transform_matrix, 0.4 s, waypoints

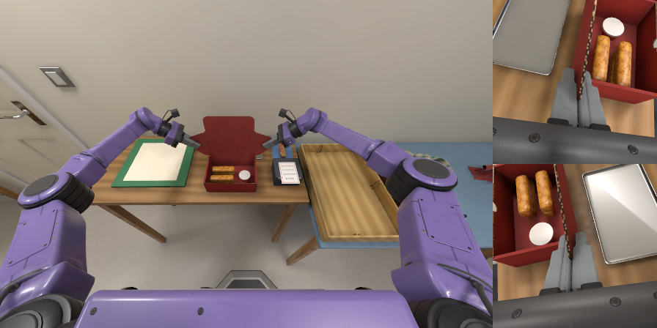R 637 -88 159, 6 76 -64, 100 -7 0, 5. L 639 217 156, 5 -76 -64, -100 -6 0, 5. Base. Head 0 52. Camera 126 -1 665, 62 0 -78, 0 -100 0
right matrix: 0.045 0.997 0.060 0.637 0.642 -0.075 0.763 -0.088 0.765 0.004 -0.644 0.159; gripper: 0.005
left matrix: 0.033 -0.998 0.047 0.639 -0.644 -0.057 -0.763 0.217 0.765 -0.005 -0.645 0.156; gripper: 0.005
base: 0.000 0.000 0.000
head: 0.000 0.901

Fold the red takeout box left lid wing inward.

right matrix: 0.252 0.920 0.301 0.620 0.594 -0.393 0.702 -0.083 0.764 0.001 -0.645 0.155; gripper: 0.000
left matrix: 0.238 -0.926 0.294 0.622 -0.599 -0.379 -0.706 0.213 0.765 -0.008 -0.644 0.156; gripper: 0.000
